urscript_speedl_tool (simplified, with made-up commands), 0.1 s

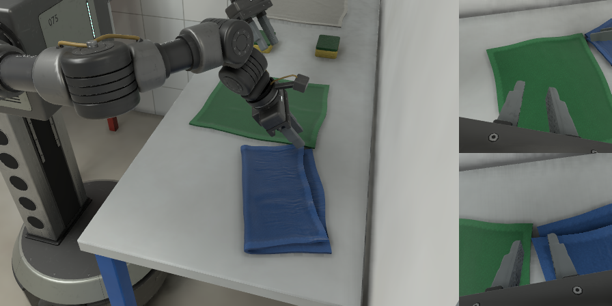R 147 572 747, 58 81 7, -3 11 -99, 34. L 95 477 1005, 50 74 -44, -68 3 -73, 30. Camera 1446, 0 64 77, 100 0 0

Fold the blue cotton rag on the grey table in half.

right: speedl(in_tool([-0.014, 0.001, 0.029, 0.00, 0.00, 0.00]), a=5)
right: rq_move(177)
left: speedl(in_tool([0.000, 0.000, 0.000, 0.00, 0.00, 0.00]), a=5)
left: rq_move(186)
